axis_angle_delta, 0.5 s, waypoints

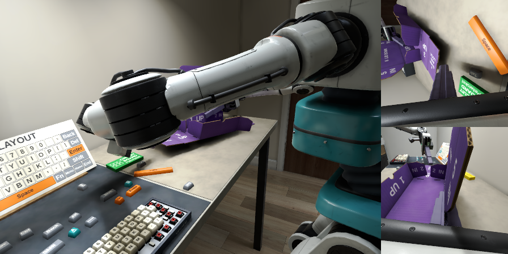R 591 -61 61, 3 97 -23, 100 -5 -8, 3. L 512 294 57, 29 -75 -59, -24 54 -80, 0. Base. Camera -109 683 367, 69 -64 -33, -69 -72 -4

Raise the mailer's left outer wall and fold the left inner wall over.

right position: 0.0 0.0 0.0; rotation: 0.81 -0.55 0.20 0.2; gripper: 0.0
left position: 0.6 -4.4 -2.2; rotation: 0.27 -0.65 -0.71 2.8
base: 0.0 0.0 0.0
